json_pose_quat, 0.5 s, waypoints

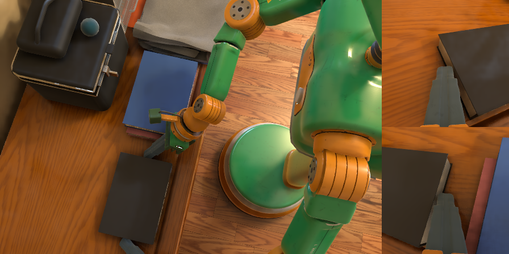R 411 166 18, 53 38 -76, 21 -92 -32, 0. L 409 381 19, 74 -38 -55, -30 -93 22, 0. Camera 277 305 879, 6 -26 -96, -97 -22 0
{"right": {"position": [0.411, 0.166, 0.018], "rotation": [0.189, -0.935, -0.051, -0.294], "gripper": 0.000}, "left": {"position": [0.409, 0.381, 0.019], "rotation": [0.171, 0.877, -0.086, 0.441], "gripper": 0.000}}

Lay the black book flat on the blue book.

{"right": {"position": [0.411, 0.173, 0.027], "rotation": [0.196, -0.934, -0.055, -0.294]}, "left": {"position": [0.410, 0.374, 0.028], "rotation": [0.180, 0.875, -0.089, 0.441]}}
